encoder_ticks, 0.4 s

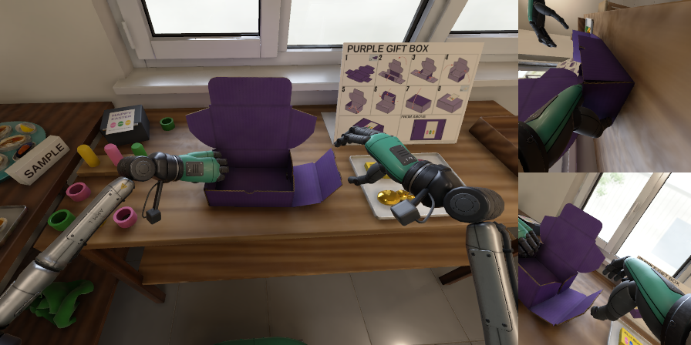R joints -6 16 16 133 52 -51 -20, 484 -224 146, 53 30 -79, 76 24 60, 70, tips 15 4 124, 21 89 125, 4 89 125, -12 89 122, -27 89 109. L joints 30 32 -30 98 -113 49 92, 570 91 25, 67 -11 -74, 10 99 -7, 3, tips 15 -38 123, 22 -56 124, 5 -56 125, -12 -57 121, -28 -58 110. Torso joints 215. Base. Head -3 40. Camera 150 -5 501, 66 -5 -75, -6 -100 1
1982,2232,2226,3561,2637,1464,1818,70,15,4,124,21,89,125,4,89,125,-12,89,122,-27,89,109,2386,2412,1709,3158,758,2610,3094,3,15,-38,123,22,-56,124,5,-56,125,-12,-57,121,-28,-58,110,215,0,0,2048,2009,2501

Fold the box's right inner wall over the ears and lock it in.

1970,2199,2266,3480,2687,1494,1914,70,15,5,124,21,90,125,4,89,125,-12,90,122,-27,90,109,2376,2407,1707,3145,761,2591,3072,0,20,-73,104,20,-40,117,5,-45,120,-12,-53,119,-27,-54,109,215,0,0,2048,2009,2501
